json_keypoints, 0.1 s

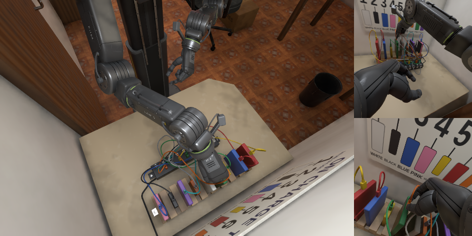R 665 -175 196, 11 29 -95, 98 -20 6, 0, tips 12 31 104, 15 49 106, 6 38 52, -9 36 47, -18 35 43. L 313 -115 204, -20 -72 -66, -98 17 10, 12, tips 13 -22 104, 13 -57 105, 5 -37 62, -8 -34 55, -18 -32 50. Base. Camera 671 -340 759, -35 25 -90, 57 82 1
{"right": {"points": [651.0, -209.3, 309.9, 654.9, -173.0, 195.2, 674.5, -177.0, 196.3], "thumb": [11.5, 30.9, 104.3], "index": [14.8, 49.3, 106.0], "middle": [5.8, 37.9, 52.3], "ring": [-8.9, 36.0, 47.2], "little": [-18.5, 35.2, 42.6]}, "left": {"points": [336.5, -28.2, 283.0, 297.2, -112.4, 205.3, 328.9, -117.9, 202.0], "thumb": [12.6, -21.9, 104.1], "index": [13.0, -56.9, 105.1], "middle": [5.3, -36.6, 62.4], "ring": [-8.3, -33.6, 55.1], "little": [-18.0, -32.2, 49.7]}, "base": [0.0, 0.0, 0.000]}

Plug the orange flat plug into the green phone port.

{"right": {"points": [651.2, -209.3, 307.1, 654.7, -173.2, 192.3, 674.3, -177.2, 193.4], "thumb": [14.5, 48.9, 97.2], "index": [16.2, 30.4, 97.8], "middle": [5.8, 38.0, 52.3], "ring": [-8.6, 35.7, 47.2], "little": [-18.0, 34.8, 43.0]}, "left": {"points": [336.8, -28.5, 282.9, 297.7, -112.6, 205.1, 329.1, -118.1, 201.8], "thumb": [12.6, -22.0, 104.1], "index": [12.6, -57.2, 105.1], "middle": [5.2, -36.6, 62.0], "ring": [-8.3, -33.6, 55.2], "little": [-17.6, -32.3, 49.1]}, "base": [0.1, -0.1, 0.000]}
